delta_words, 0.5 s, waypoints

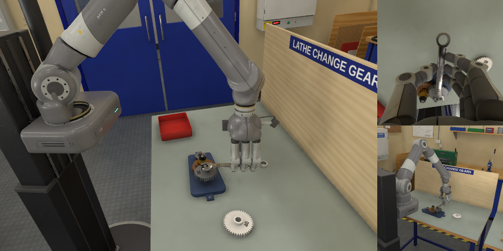R 129 533 639, -2 100 -7, -4 -7 -100, 11, tips 0 -17 175, 30 18 178, 0 18 178, -30 17 178. Base. Camera 619, -4 51 86, 100 9 0

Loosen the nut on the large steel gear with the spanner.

R away 15 ccw 3 close 11t500517492i500489496m500487495r500485494 B500500501
